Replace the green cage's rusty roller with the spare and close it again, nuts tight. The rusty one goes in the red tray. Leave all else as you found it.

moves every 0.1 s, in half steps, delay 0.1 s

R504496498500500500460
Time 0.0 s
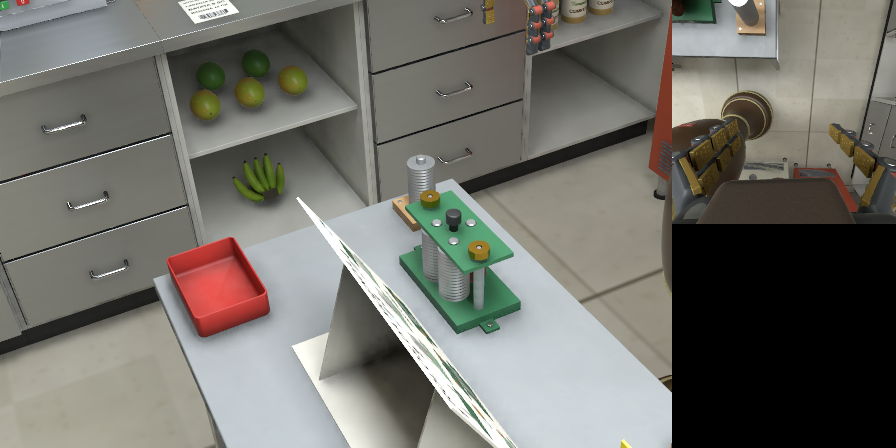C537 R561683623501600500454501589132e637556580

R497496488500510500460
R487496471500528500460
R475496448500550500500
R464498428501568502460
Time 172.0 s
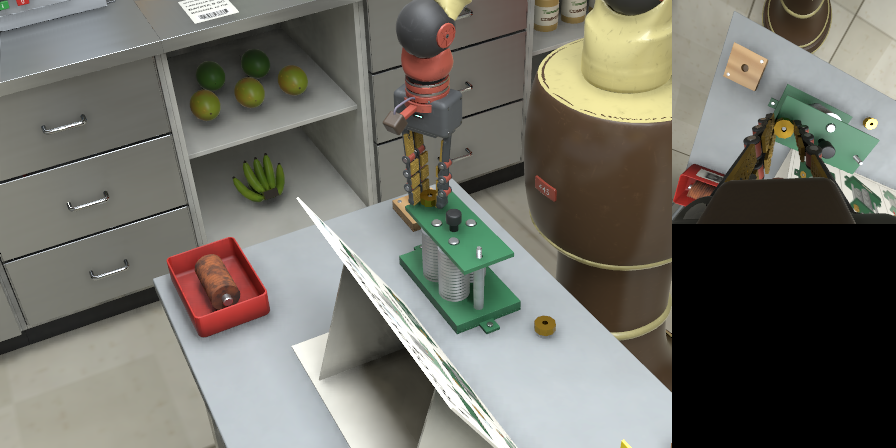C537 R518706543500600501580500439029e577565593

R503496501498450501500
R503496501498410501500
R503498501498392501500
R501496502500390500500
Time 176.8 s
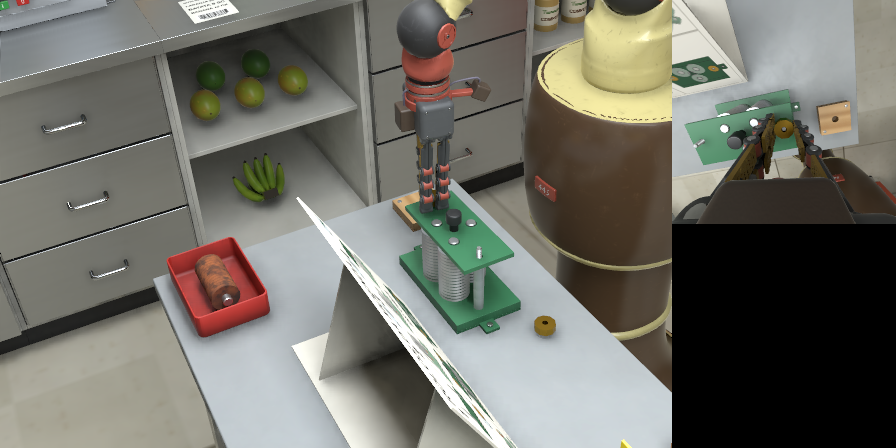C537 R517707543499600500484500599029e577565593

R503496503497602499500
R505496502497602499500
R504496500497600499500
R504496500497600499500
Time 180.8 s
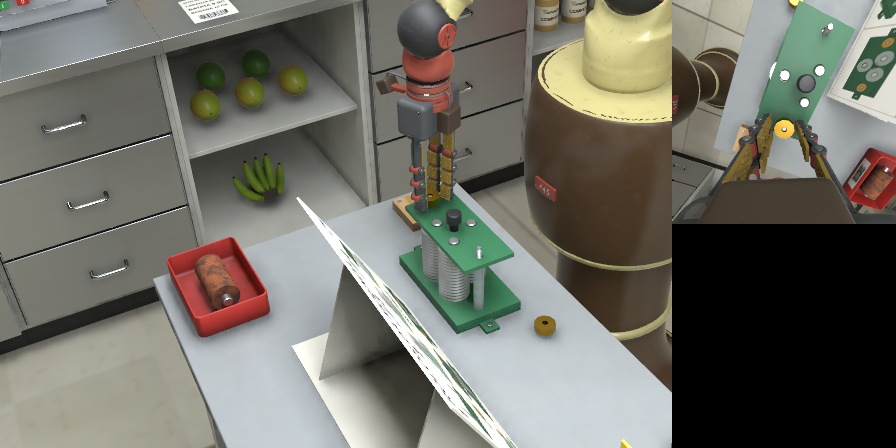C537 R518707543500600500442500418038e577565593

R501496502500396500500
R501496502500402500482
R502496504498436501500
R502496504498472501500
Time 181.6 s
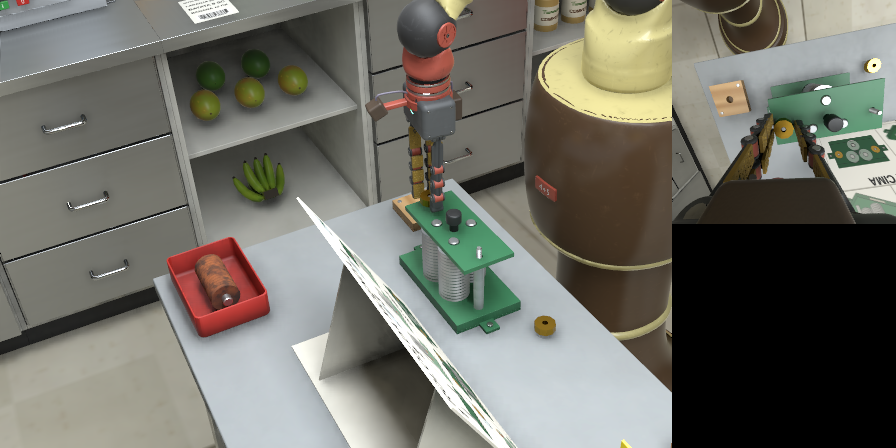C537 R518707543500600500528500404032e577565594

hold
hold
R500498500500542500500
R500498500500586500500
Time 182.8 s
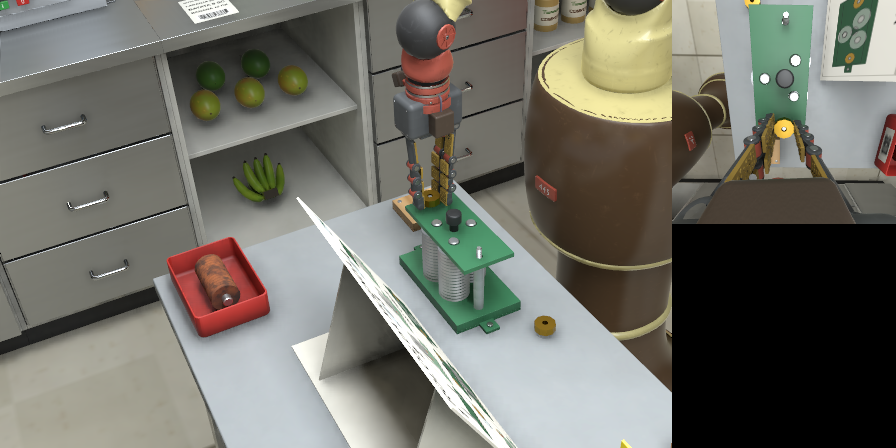C537 R518707543500600501407501463029e576566593

R503498503498602501500
R503498503498602501500
R503498503498600501500
R503498503498600501500
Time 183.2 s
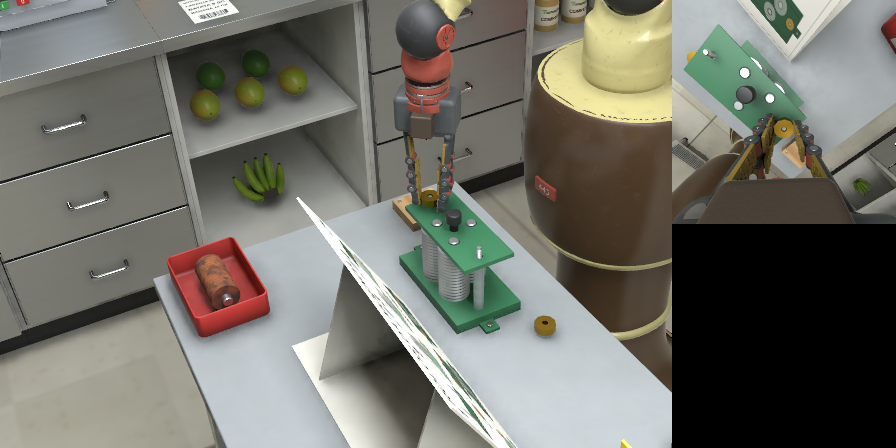C537 R518707543500600501407500538029e576566593

R503498503498602501500
R503498503498602501500
R503498503497600499500
R503498503497600499500
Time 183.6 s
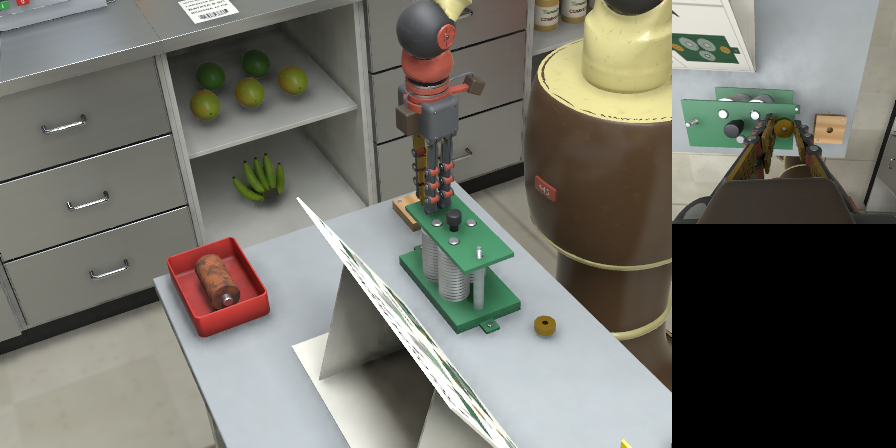C537 R518707543500600501460499592029e577565593

R503498503497602499500
R503498503497602499500
R503498501497600499500
R503498501497598499500
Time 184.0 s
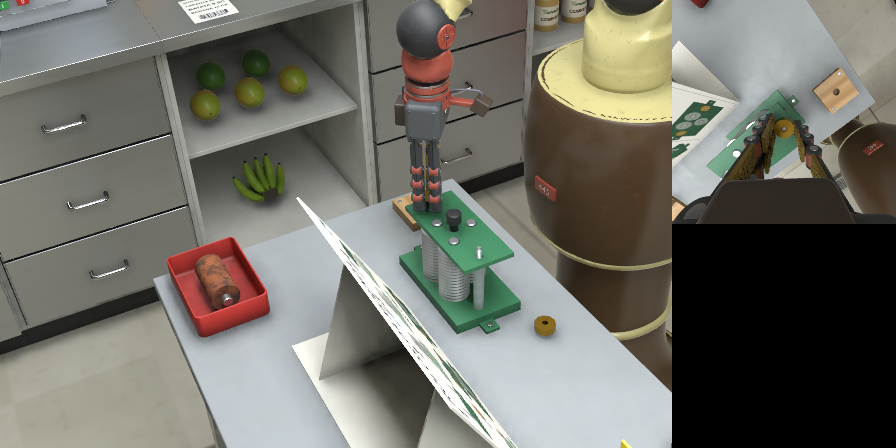C537 R518707543500600501535499594029e577565593

R503498501497582499500
R503498501498562501500
R503498501498554501500
R503498501498552501500
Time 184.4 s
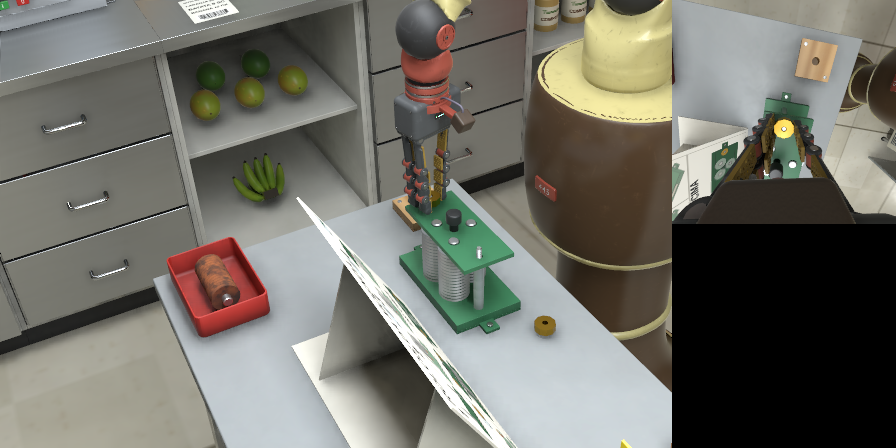C537 R518707543500600501583499556029e576566593

R503498501498552501500
R503496501498548501500
R503496501498530501500
hold
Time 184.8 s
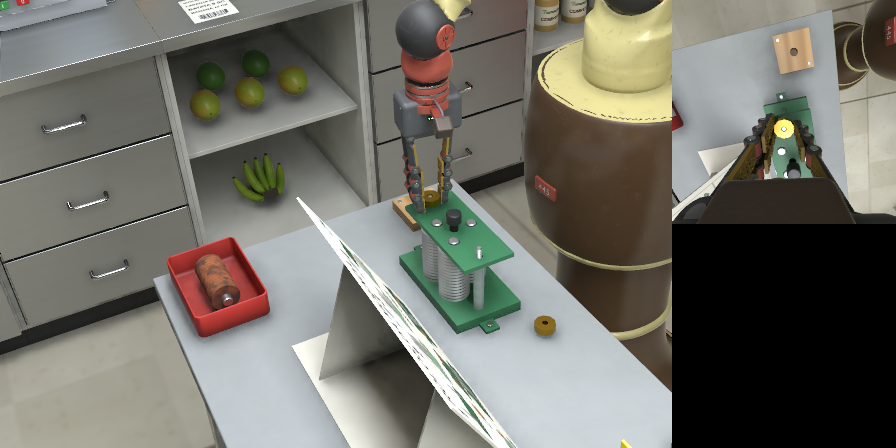C537 R518707543500600501598499521029e576566593

hold
R502496504500500500500
hold
hold
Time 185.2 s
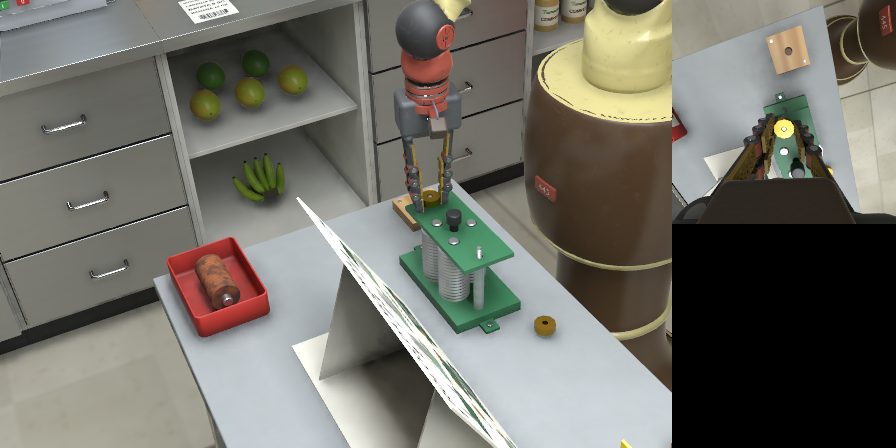C537 R518707543500600501599499516029e576566593

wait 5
R502496504500500500510
R501496502498498501509
R503496501498494501500
R503496501498494501500
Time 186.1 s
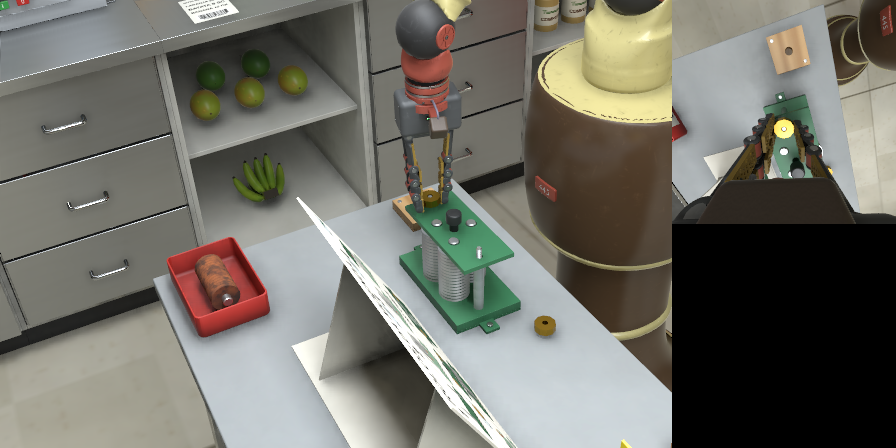C537 R518707543500600500599500517029e576565593

R503496501498494501500
R503496501498494501500
R503496501498488501500
R503496501500460500500
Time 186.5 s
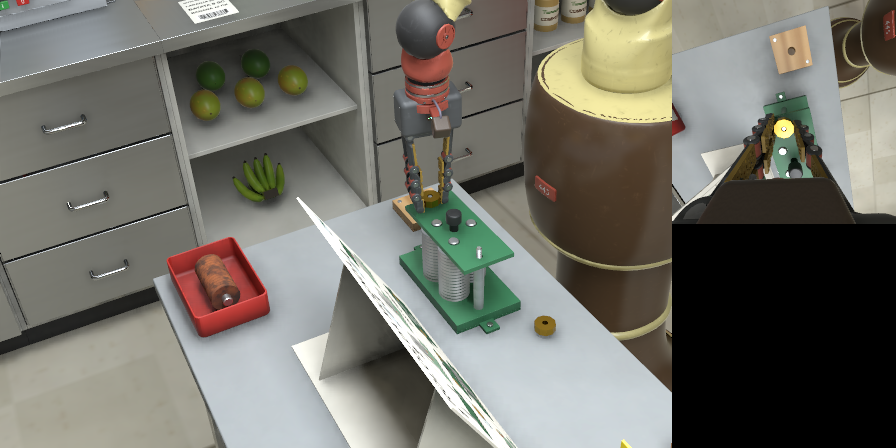C537 R518707543500600500598500522031e577565593

R501498502500434500485
R499498503500448500500
R500498504500476500500
hold
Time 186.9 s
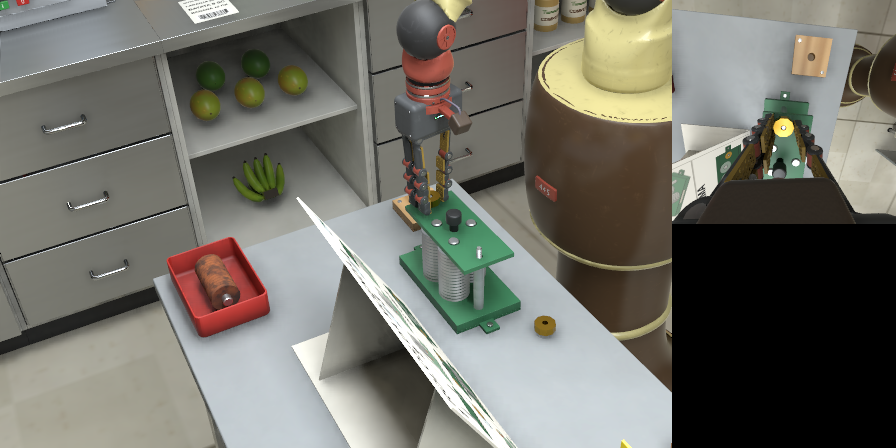C537 R518707543500600500584499554030e576566593

hold
R500496504498518501500
R500496504498536501500
R501496502500544500500
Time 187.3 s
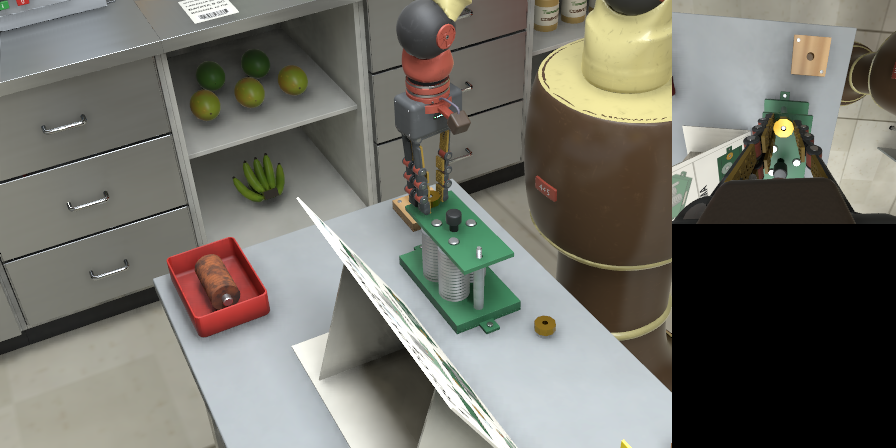C537 R518707543500600500586500551029e576565593

R501496502500542500500
R502496504500526500500
hold
hold
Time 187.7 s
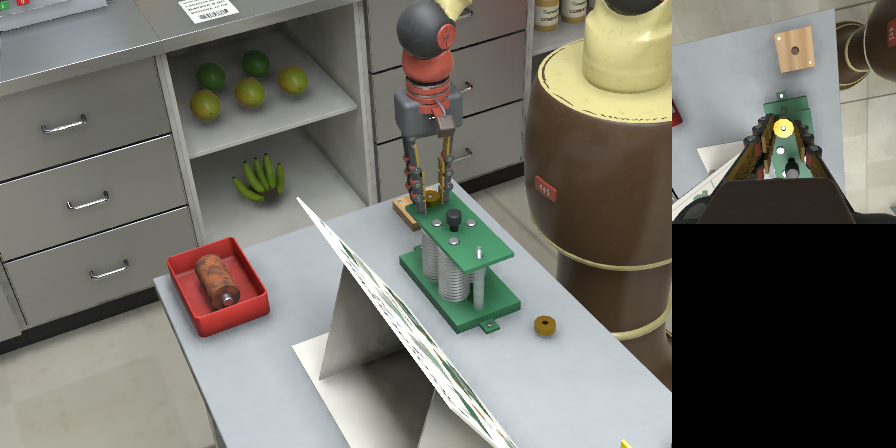C537 R518707543500600500596500526029e577565593

R502496504500520500500
R502496504500538500500
R502496504500544500500
R502496504500542500500
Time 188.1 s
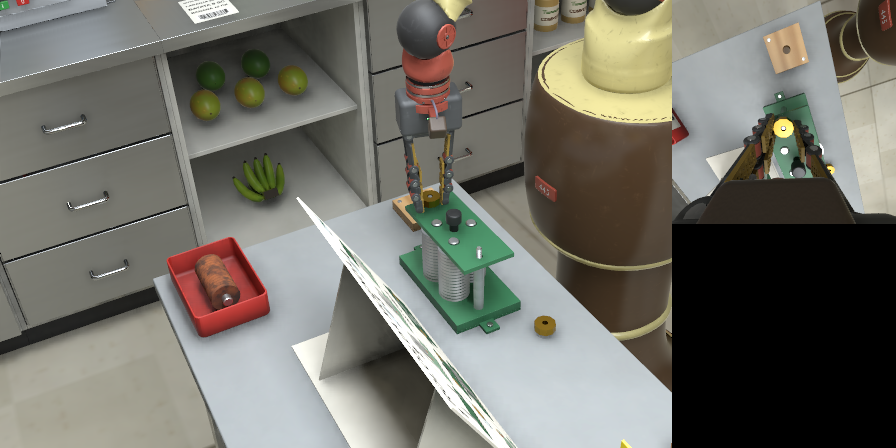C537 R518707543500600500600500509029e577565593

R502496504500526500500
hold
hold
R502496505499520498500
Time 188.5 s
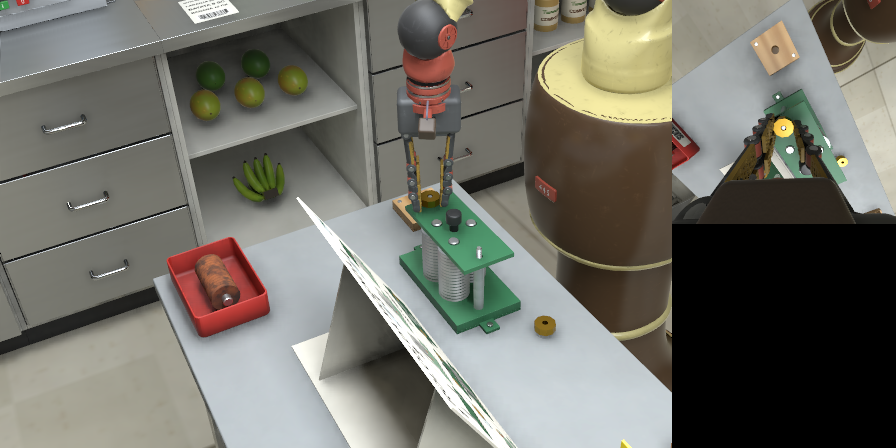C537 R518707543499600500600500494029e577565593

R502496505499538498500
R502496505501546497500
R502496505501544497500
R502494505502528499500
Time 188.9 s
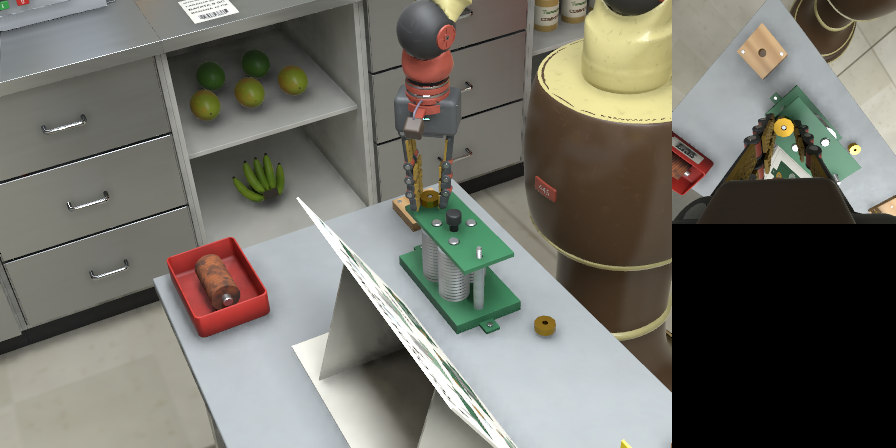C537 R517707543500600500595500469029e577565593

R503494507500512500500
hold
hold
R502496504500500500500
hold
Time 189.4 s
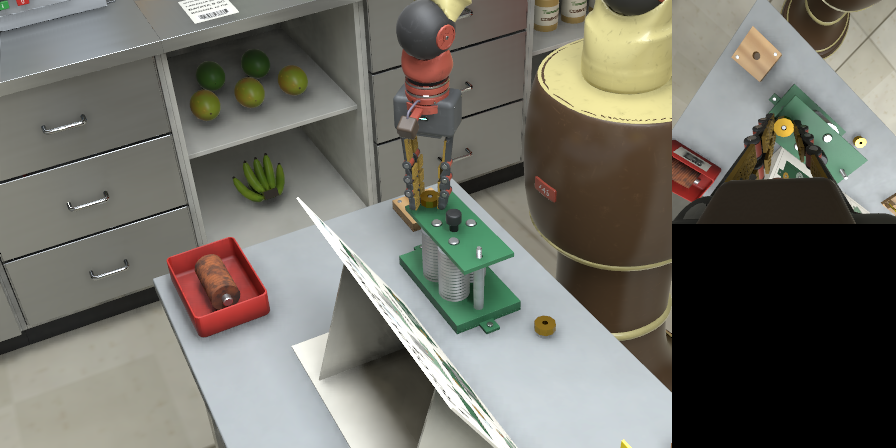C537 R517707543500600499593500463028e577565594

hold
hold
R501498502
hold
hold
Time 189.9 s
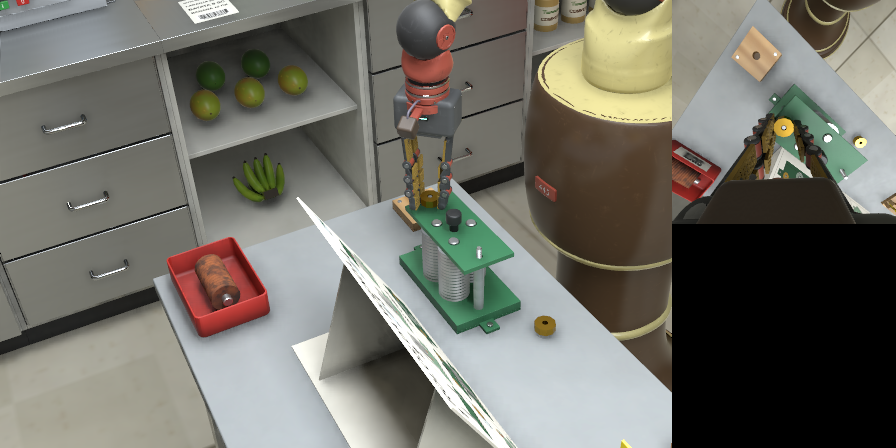C537 R517707543500600499593500463028e576565593

hold
R502496504500502500516
R504494505
hold
R505494507502502499500
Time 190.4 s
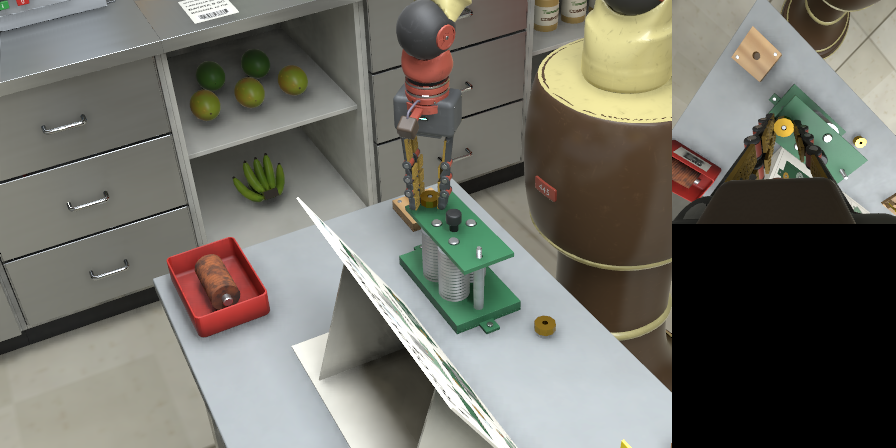C537 R517707543500600499593500463028e577565593

R502494505
hold
hold
hold
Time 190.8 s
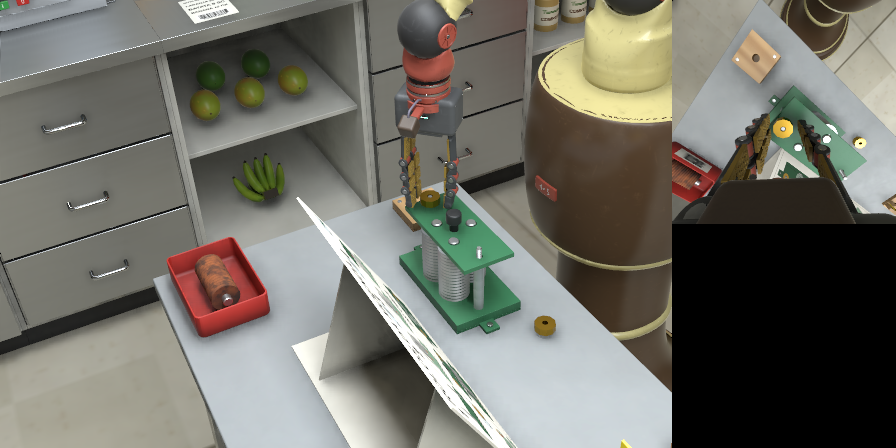C537 R518707543500600500592500462045e577565593

hold
hold
R502476504498482501506
R503458501500460500500
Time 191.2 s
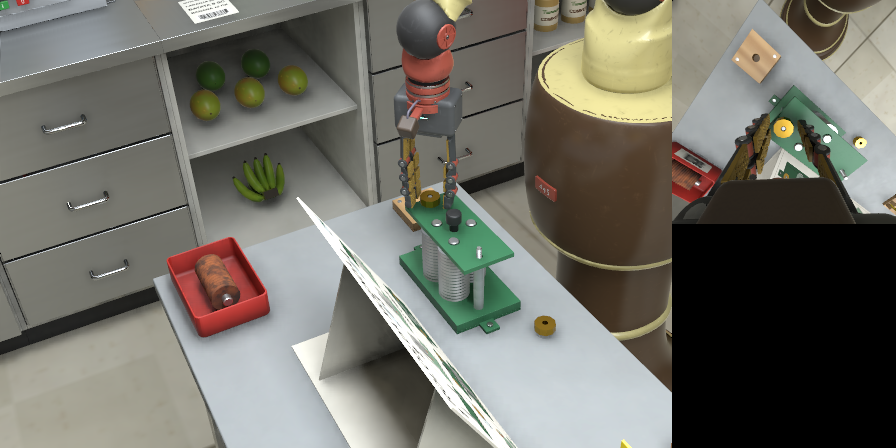C537 R518707543500600500593500463045e576565593

R505448498500446500500
R511452491500440500500
R524468474500434500500
R539486459500428500500
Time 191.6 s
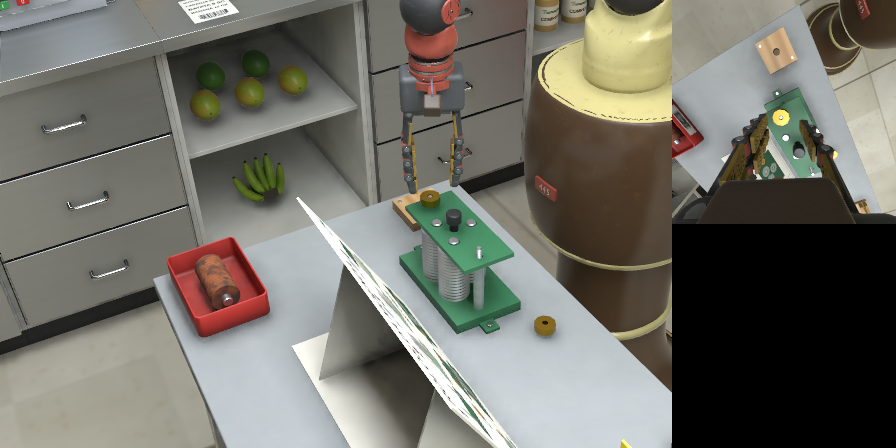C537 R520697541500600500600500505051e581562596

R551494442500418500500
R558496433500408500500
R563498430500404500500
R563498430500404500500
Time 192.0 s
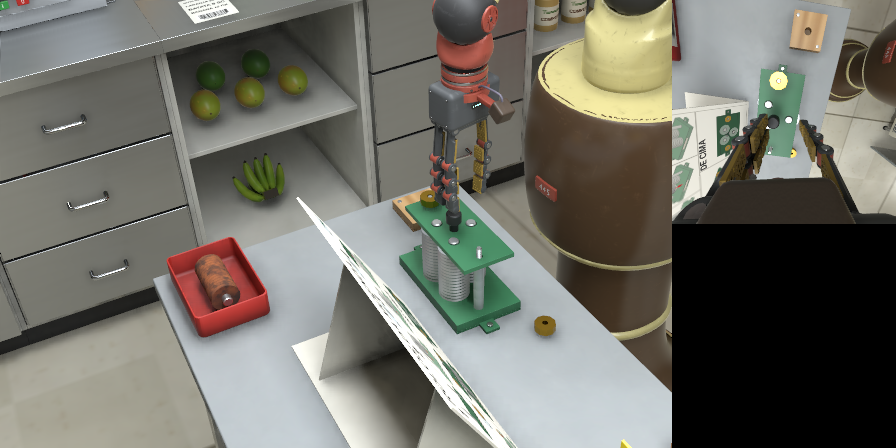C537 R531696528499600500576500564051e585562592

R563496430499404498500
R561496431499402498500
R557504436499402498500
R552512440497404499500
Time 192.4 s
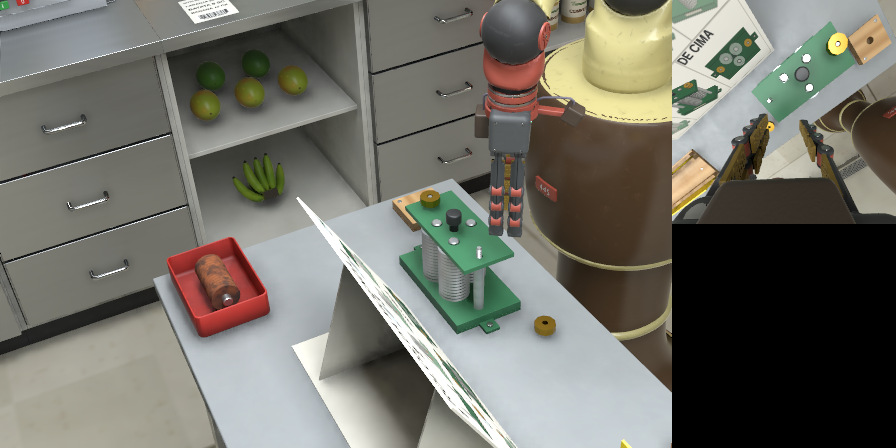C537 R544696512500600501512499599051e588563585

R544526452497404499500
R535538460498402501500
R525554473500402500500
R518566481500404500500
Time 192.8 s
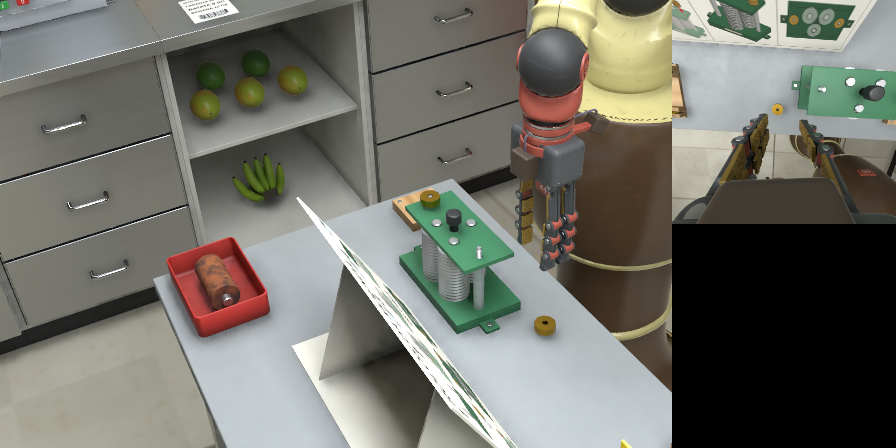C537 R554703501500600501442499581051e590567577

R509574491497408499500
R504574498497416499500
R502560504498434501500
R502540504498456501500
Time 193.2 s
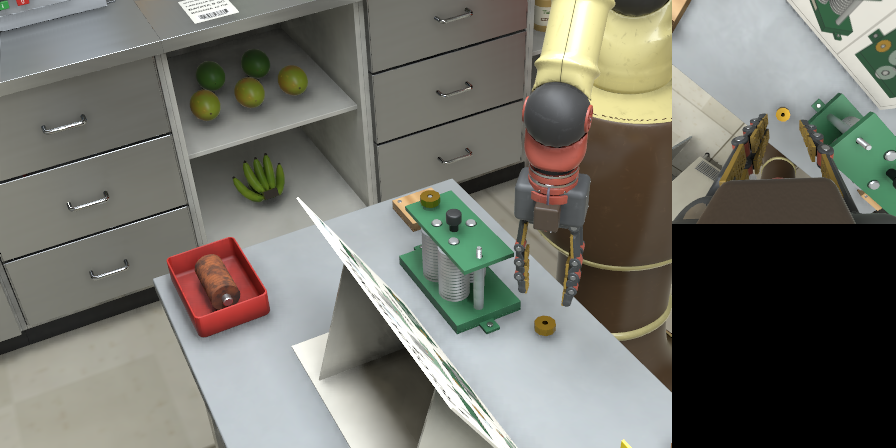C537 R555720499501600501404500528051e587575567

R502516504498478501500
R502502504
hold
R501496502500500500500
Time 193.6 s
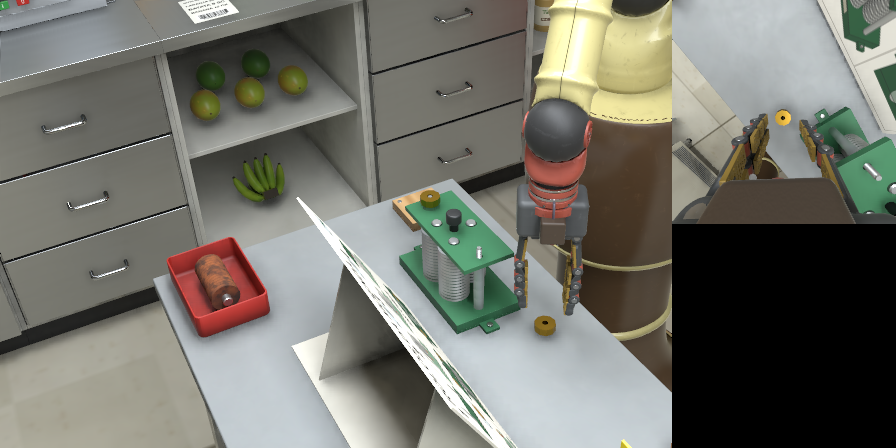C537 R555724499500600500401500514051e586577565

hold
R501500502500498500494
R503512501498492501500
R504528500498486501500
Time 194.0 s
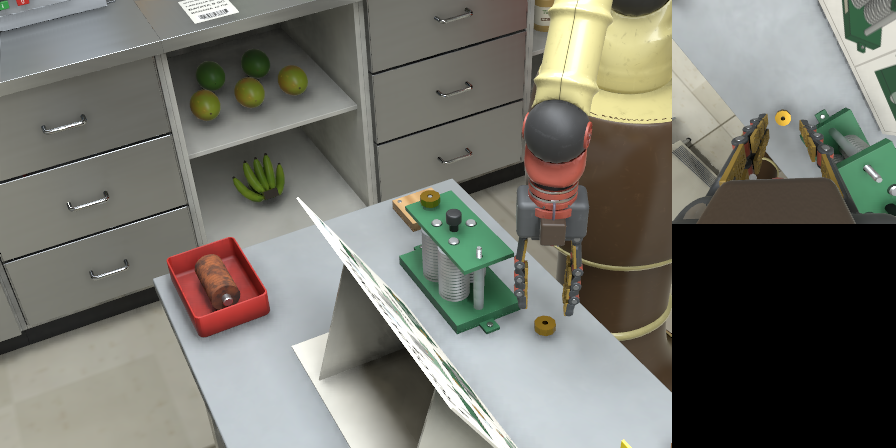C537 R555725499500600500401500512051e585578565

R503536501500488500500
R503538501500492500500
R501534502500494500500
R502528504498498501476
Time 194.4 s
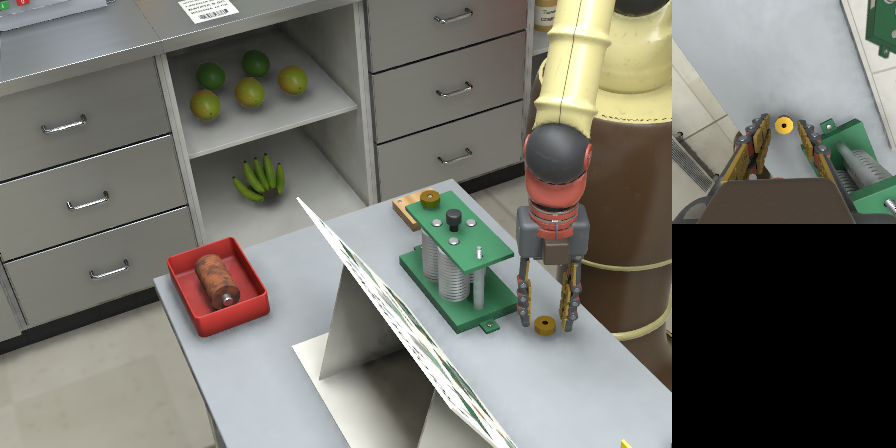C537 R556733498500600500400500504045e584582561

R502514504498500501500
hold
hold
hold
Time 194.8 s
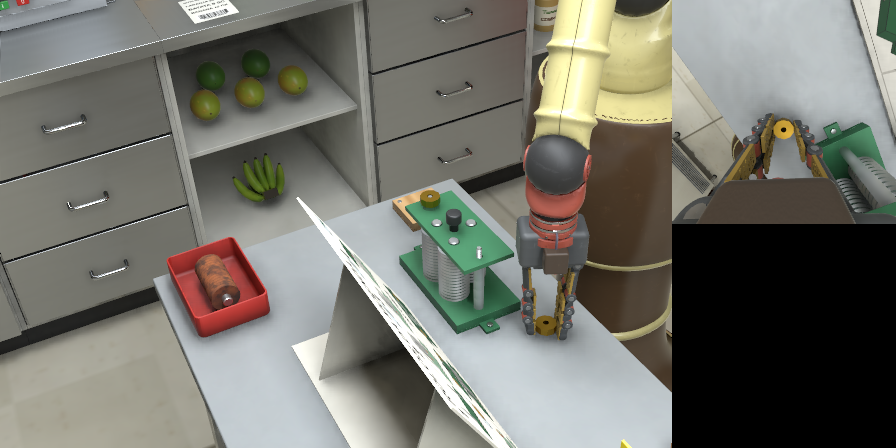C537 R556736499500600500400500503030e583584559

hold
hold
hold
R500496500
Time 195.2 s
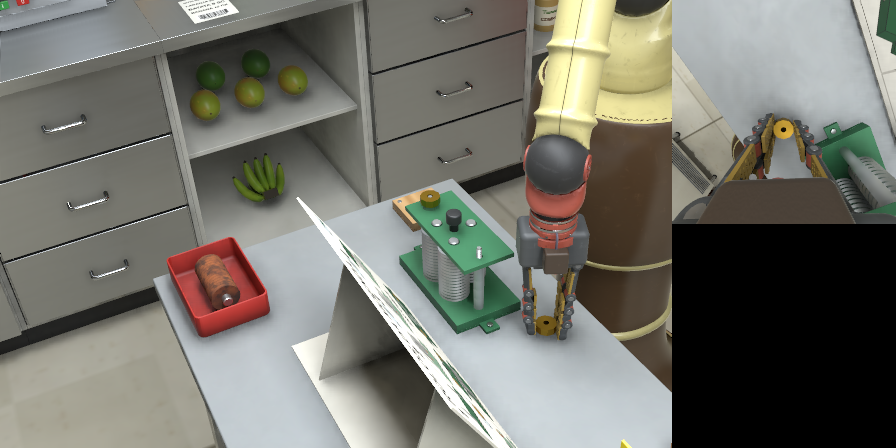C537 R556736499500600500400500503029e583584559

hold
hold
hold
R500476504500482500500
R500454504500460500500
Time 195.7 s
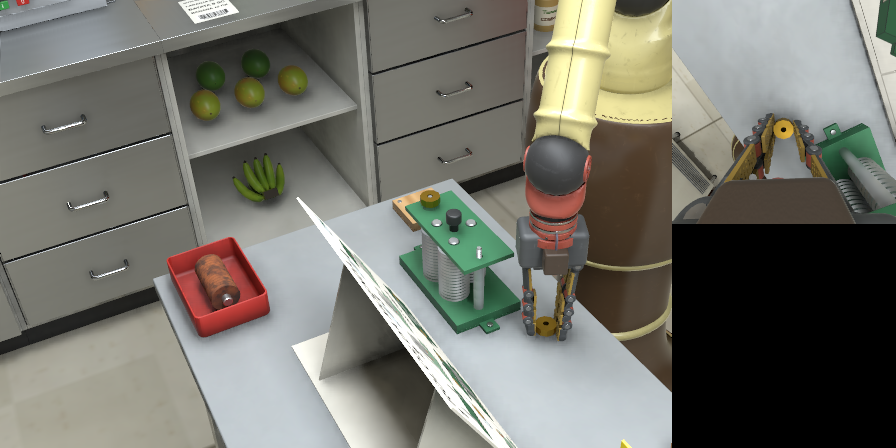C537 R556736498500600500400500503029e583584559

R502428504500438500500
R502414505500420500500
R501402502501410502500
R497402503501406502500
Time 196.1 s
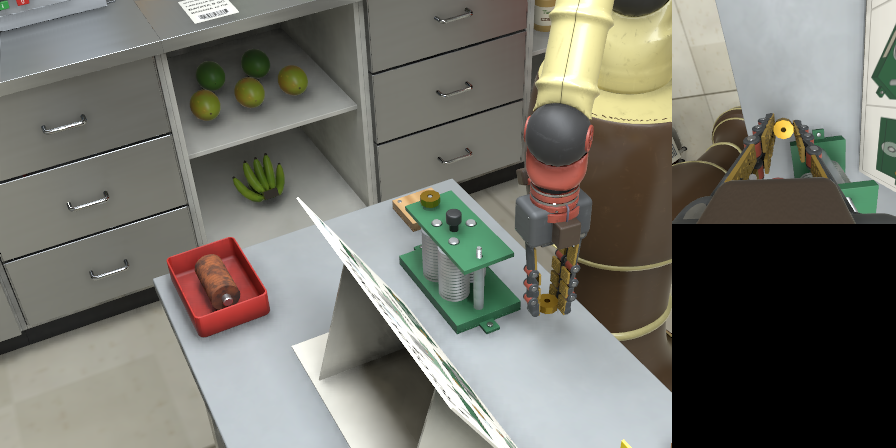C537 R556723499500600499408500460029e586577566

R491410509503402501500
R481420517502402499500
R470436526500404500500
R460450533501404502500
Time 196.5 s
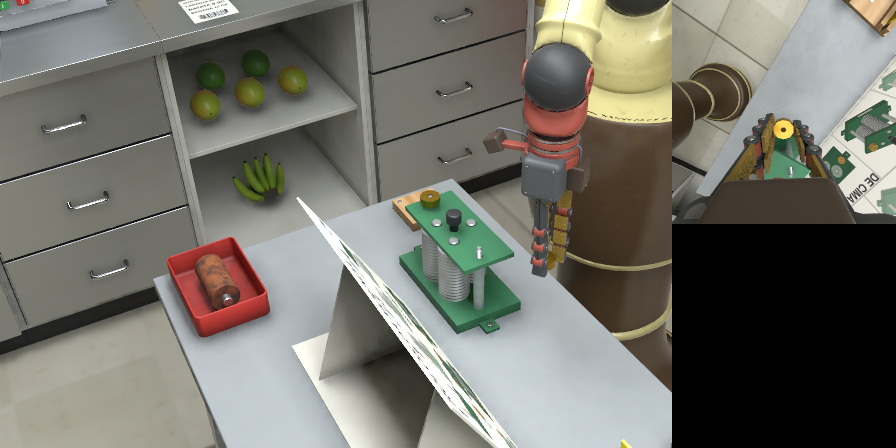C537 R554704500500600500459500409029e589568575

R449464542501404502500
R441476546501408502500
R446494541501420502500
R458506534501434502500
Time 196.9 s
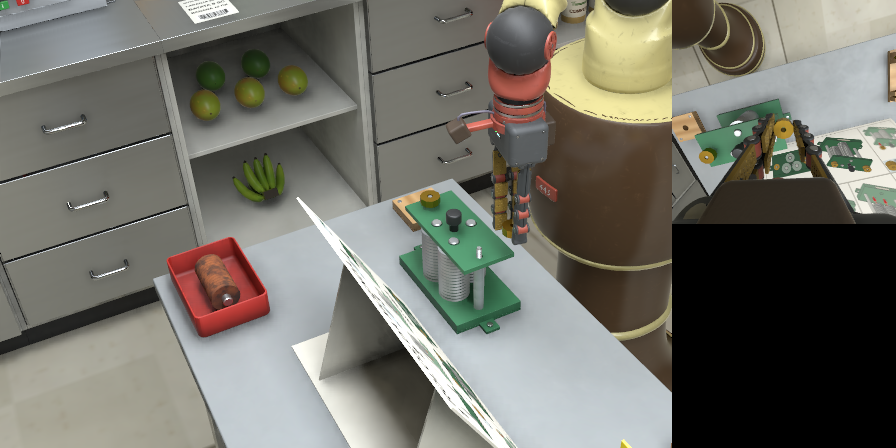C537 R543696508501600499529499404029e587565582

R477518521501446502500
R491524510501460502500
R500516504501478502500
hold
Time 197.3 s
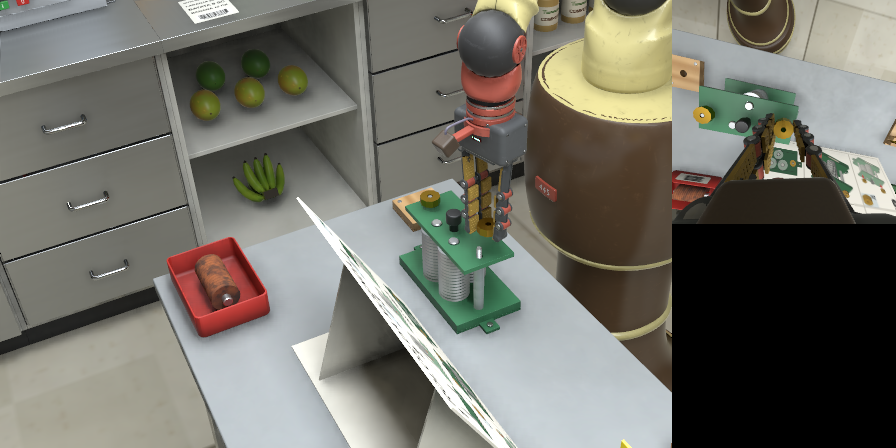C537 R536700513500600500565500424029e584566582

hold
hold
hold
hold
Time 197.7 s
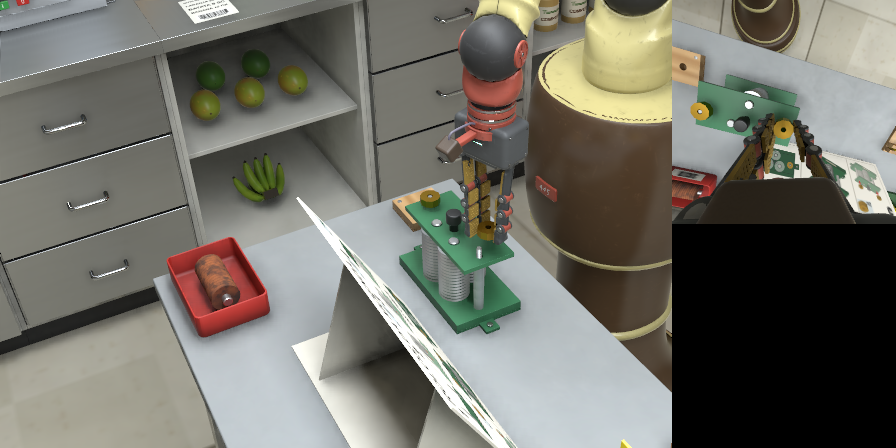C537 R536701513500600500568500426029e584566582

hold
hold
R502498504
hold
hold
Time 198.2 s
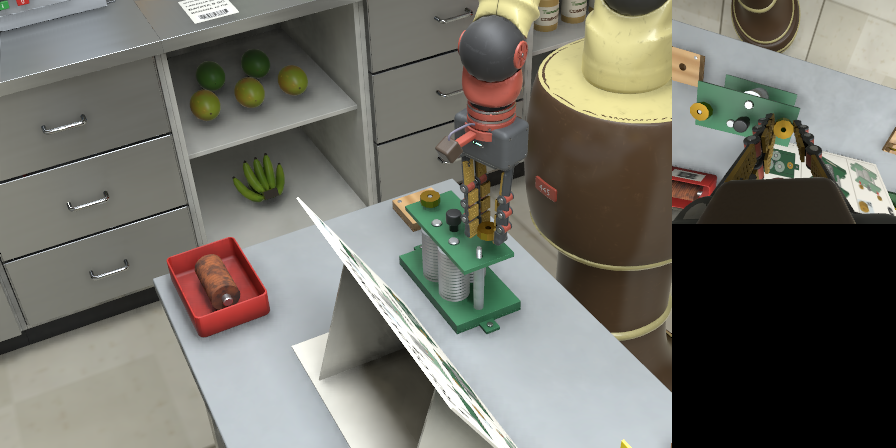C537 R536701513500600500567500426029e584567581

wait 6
R499496503
R497496499
R494496496
R494496496
R494494496
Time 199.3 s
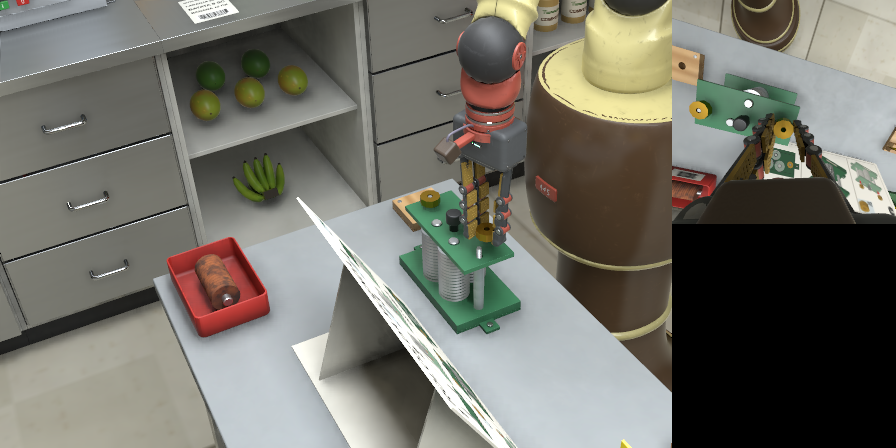C537 R536701512500600500567500426029e583567581

R495496498
R493498499
R493500499
R495498498
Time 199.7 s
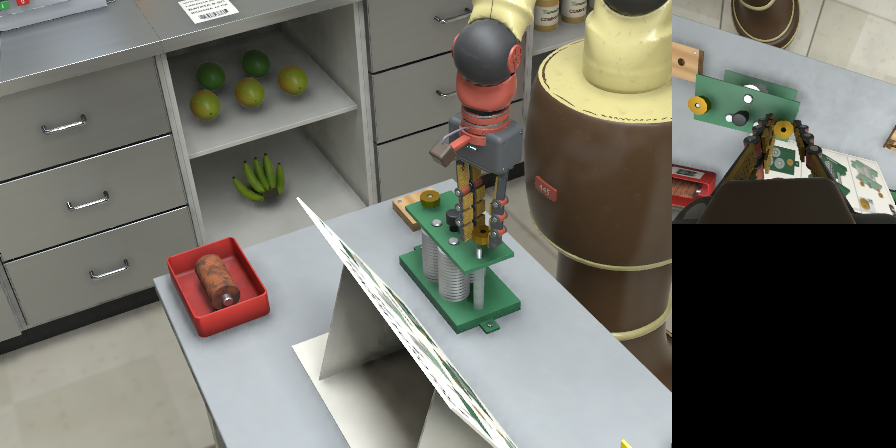C537 R534701511500600500567500426029e582568580

R497498497
R497498499
R501502502
R501506502
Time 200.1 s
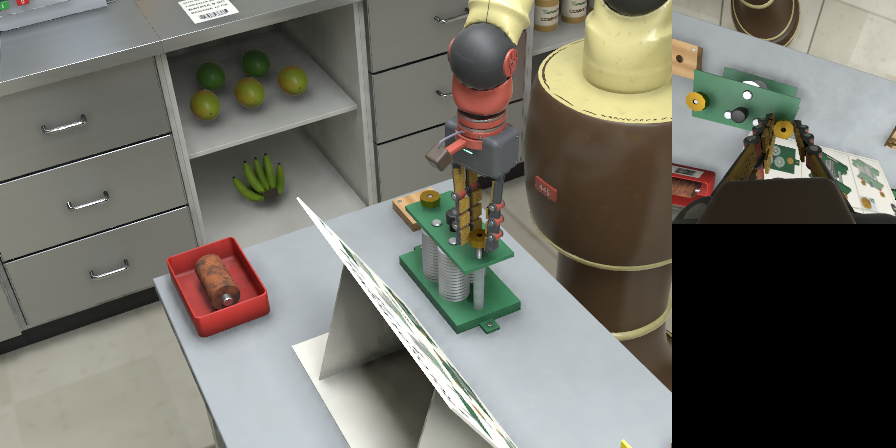C537 R533702510500600500567500426029e581568579

R501508502
R501508502
R502506504
R502506504
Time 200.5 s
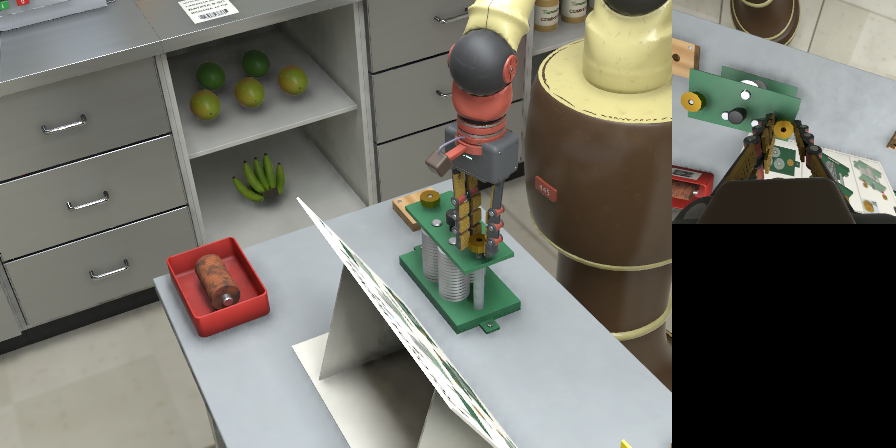C537 R533704509500600500567500426029e580569578

R500506504
R500506504
hold
hold
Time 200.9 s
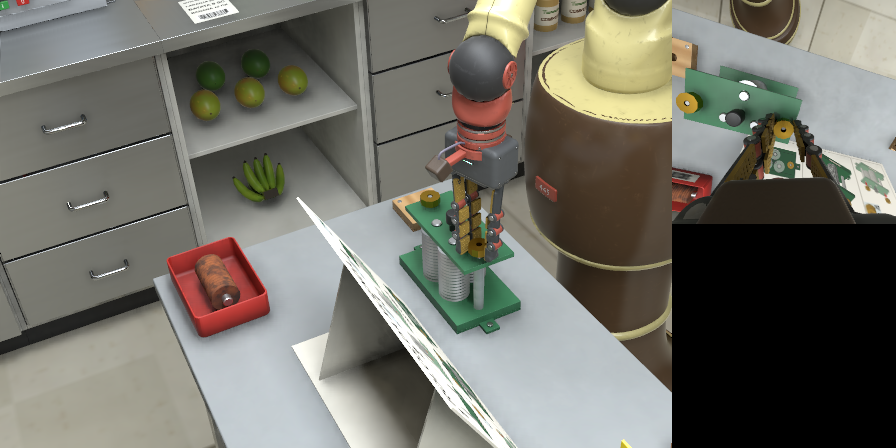C537 R533706509500600500567500426029e580570577

R502500504500546500500
R502500504500592500500
R502500504499610498500
R502500504499612498500
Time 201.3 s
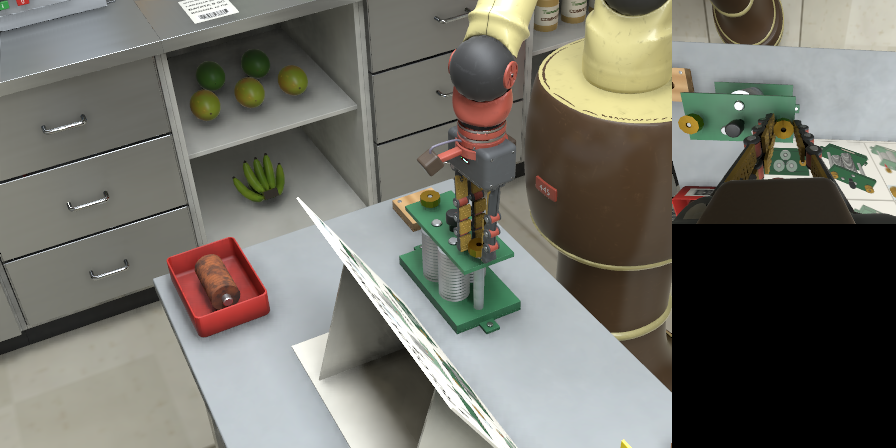C537 R533706509500600500539500408029e580570577

R502500504499610498500
R502500504497610499500
R502500505497612499500
R502500505499612498500
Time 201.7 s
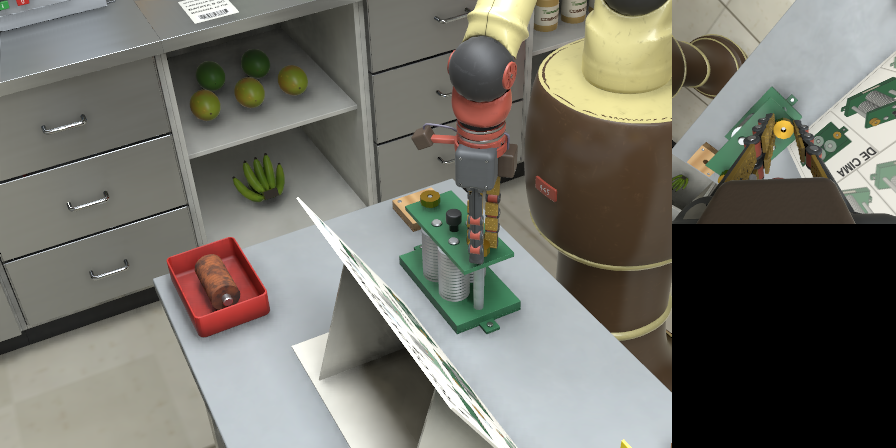C537 R533706509500600500458500409029e580570577

R502500505499612498500
R502500505499612498500
R504500505499612498500
R504500505499610498500
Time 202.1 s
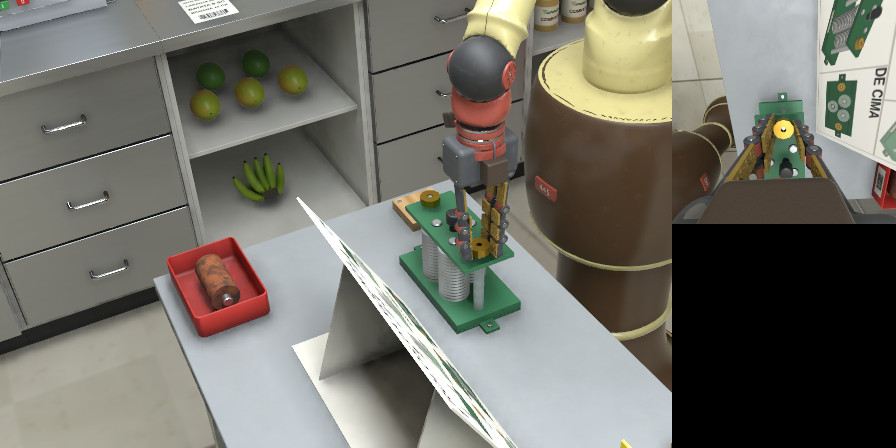C537 R532706509500600500404500471029e580570577

R504500505499610498500
R504500505499612498500
R504500505499612498500
R504500505499612498500
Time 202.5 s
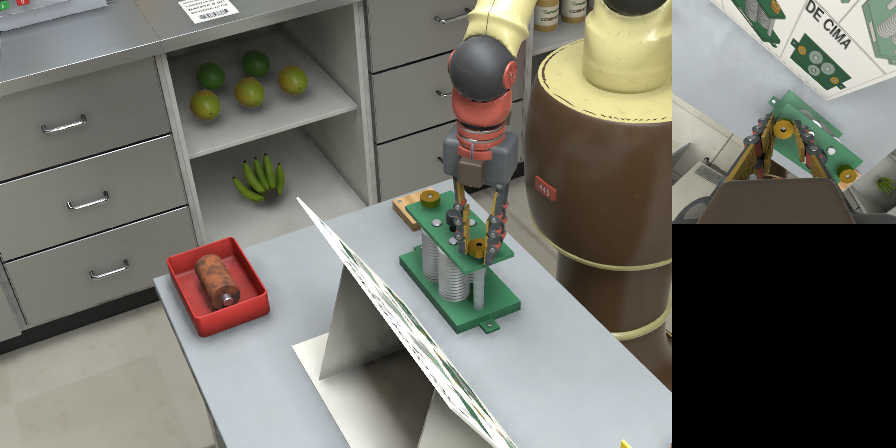C537 R532706509499600500414500551029e580570577

R505500502498610496500
R505500502498610496500
R505500502499612498500
R505500502497612499500
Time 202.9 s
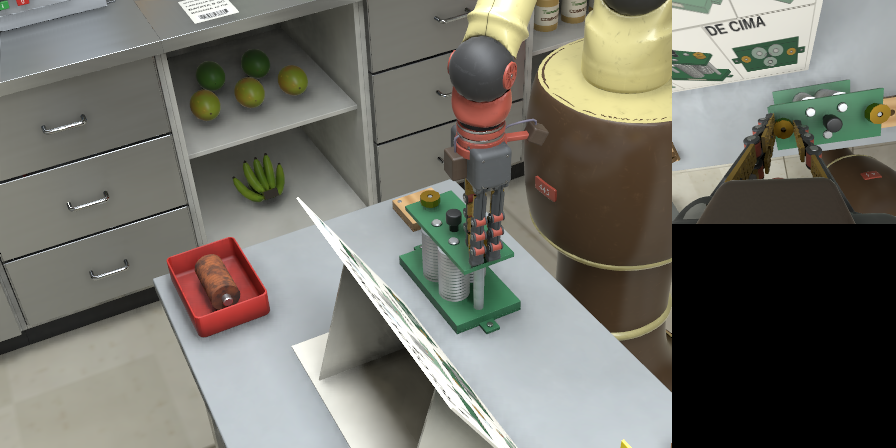C537 R532706510500600500480500598029e580570577

R503500503497612499500
R503500501497612499500
R503500501497610499500
R503500501497610499500
